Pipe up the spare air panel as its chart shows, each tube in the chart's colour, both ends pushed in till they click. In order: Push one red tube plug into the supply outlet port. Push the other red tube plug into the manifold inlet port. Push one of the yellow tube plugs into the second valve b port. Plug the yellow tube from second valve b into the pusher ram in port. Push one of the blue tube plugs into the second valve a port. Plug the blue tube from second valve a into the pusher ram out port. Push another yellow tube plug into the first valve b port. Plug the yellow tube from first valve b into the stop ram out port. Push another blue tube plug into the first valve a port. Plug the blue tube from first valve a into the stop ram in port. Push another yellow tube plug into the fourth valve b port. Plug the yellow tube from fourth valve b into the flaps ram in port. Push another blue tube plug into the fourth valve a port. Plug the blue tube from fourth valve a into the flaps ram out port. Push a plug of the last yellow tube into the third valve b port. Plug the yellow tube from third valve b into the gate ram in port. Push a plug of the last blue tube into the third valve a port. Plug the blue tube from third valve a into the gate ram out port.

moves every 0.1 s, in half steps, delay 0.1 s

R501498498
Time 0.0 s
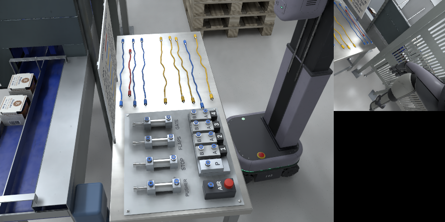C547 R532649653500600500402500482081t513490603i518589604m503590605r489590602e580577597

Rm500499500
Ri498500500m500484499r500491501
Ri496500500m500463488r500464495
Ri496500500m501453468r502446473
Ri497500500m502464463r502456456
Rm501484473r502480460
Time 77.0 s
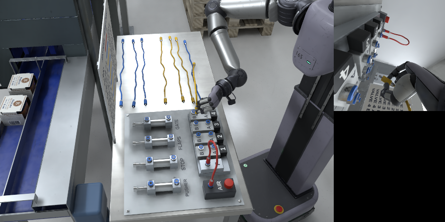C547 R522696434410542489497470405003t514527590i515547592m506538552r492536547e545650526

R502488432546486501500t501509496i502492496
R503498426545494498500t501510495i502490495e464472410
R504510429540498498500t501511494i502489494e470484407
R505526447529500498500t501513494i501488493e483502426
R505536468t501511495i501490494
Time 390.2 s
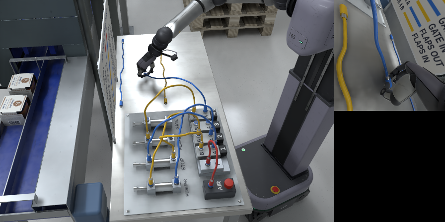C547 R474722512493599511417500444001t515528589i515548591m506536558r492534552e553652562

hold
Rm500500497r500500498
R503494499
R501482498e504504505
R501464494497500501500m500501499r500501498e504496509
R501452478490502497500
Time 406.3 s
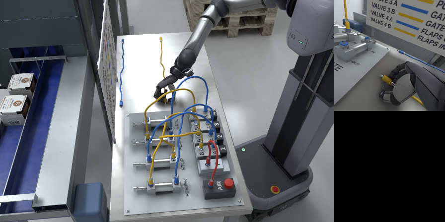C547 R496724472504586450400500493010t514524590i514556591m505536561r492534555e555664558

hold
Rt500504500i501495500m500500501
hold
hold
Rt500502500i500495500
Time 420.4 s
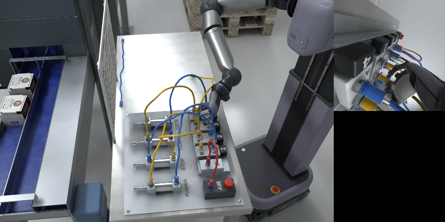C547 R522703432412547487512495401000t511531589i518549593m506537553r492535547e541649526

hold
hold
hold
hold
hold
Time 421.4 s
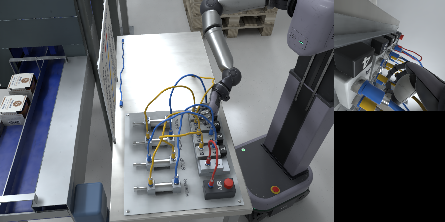C547 R522703432413547487512496401000t511531589i518548593m506538553r491536547e541649526

hold
hold
hold
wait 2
R502502501t501504498i498493495m500499502r501499502e502508504
Rt501497501i498502498m500498506r501499504
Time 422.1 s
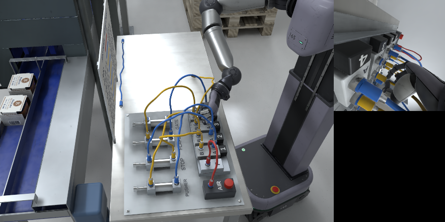C547 R521702432413547488512496401000t514531590i517548593m506538553r491536547e541648526

R503504499t500491502i497509499m500500506r501498508
R503502499t501490502i498510499m500500507r500499507
R507498500t500492501i498509500
R524492502t500497499i499503500r500500503
R546486504498500499500r500500502
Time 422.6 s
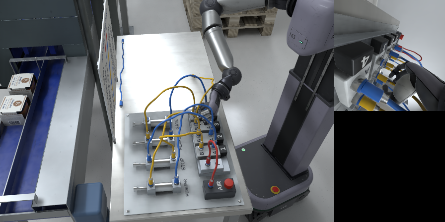C547 R522703432413547488512496401014t514521591i514559592m506537562r492534555e541649526

R571478504496506495500r500500501
R590468501493514492500e504516477
R593460487489524487500r500500499
R585454473487528483500
R563450455487530483500
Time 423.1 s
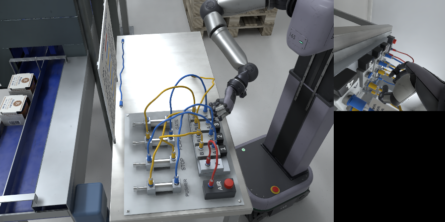C547 R538697431415552494502490400014t514521590i514558592m506537562r492534556e542651521

R539446448487528483500e512510426
R519442463487528486500e509502445
R508434486487526486500e504496472
R498426524486530485500e496488502
R491420555483532481500e492486530
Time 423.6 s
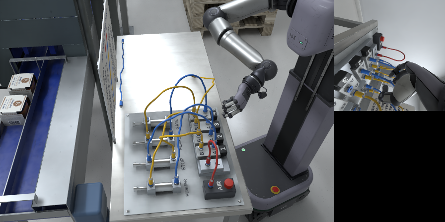C547 R543685426421562504481482403014t514521590i514558592m506537562r492534556e543651511

R485422579482536478500
R476426590481538477500
R461432593482540478500
R445440588482540478500e495484573
R426452580481540477500e499490578
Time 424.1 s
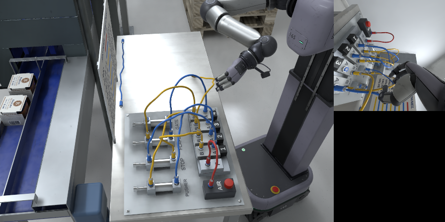C547 R537671444435574515454476415014t514521590i514558592m506537562r492534555e541647524

R412464574481540477500e504494574
R402478566481540477500e506494570
R402492566482540478500e509498565
R415508576482540478500e513502570
R433520588482538478500e520508578
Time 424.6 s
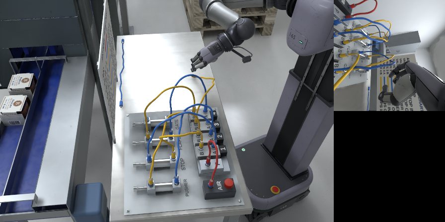C547 R519667458453586520429476434014t514521590i514558592m506537562r492534555e542647538

R456532601481538477500
R476542606481538477500
R493548609481540477500
R506552607481540477500
R514554607482540478500e550500589
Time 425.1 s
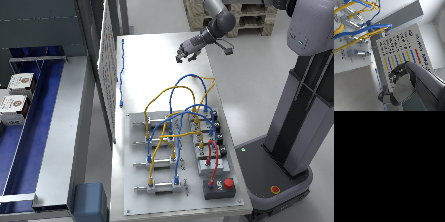C547 R514676479472594518411481459014t514521590i514558592m506537562r492534555e548648556

R520556606483540477500e556496587
R524556606482540476500e561488586
R524556606482540476500
R525556604481540477500
R525558604482536478500
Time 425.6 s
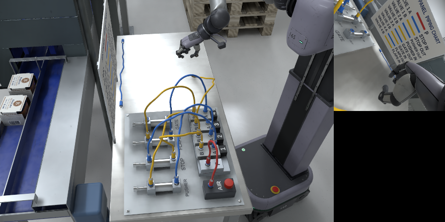C547 R518688501492599510401494487014t514521590i514558592m506537562r492534555e560645574

R526562596488526484500
R525566586
R517568563
R511564541
R505546519
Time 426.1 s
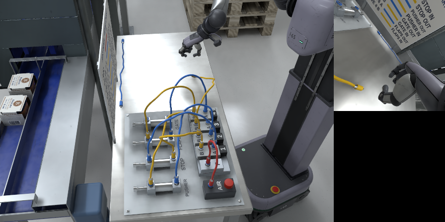C547 R522701516500600505400500499014t514521590i514558592m506537562r492534555e571639584

hold
R502510501
hold
hold
hold
R507502488500486500500
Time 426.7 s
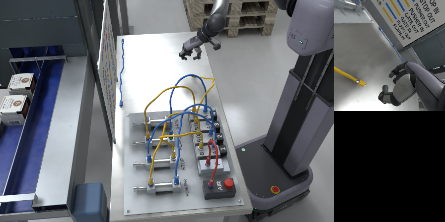C547 R523704518500600505400500499014t514521590i514558592m506537562r492534555e572639584

R510508478499474502500
R516512472499462502500
R517516471500458500500
R517520471500456500500
R516524472500456500500
